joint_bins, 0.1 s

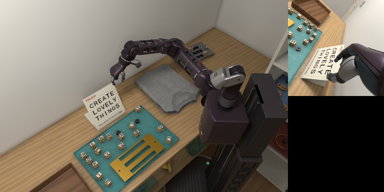R joints 101 61 -82 92 96 -70 0, 541 -249 240, -1 0 -100, 84 54 -1, 22, tips 13 16 105, 13 63 105, 5 37 62, -8 34 55, -18 32 50. Torso joints 593. Base. Camera 384 696 1246, 1 -65 -76, -100 -3 1

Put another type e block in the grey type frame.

128 115 125 125 127 131 131 68 128 128 128 128 128 128 128 128 128 128 128 128 128 128 128 128 128 128 128
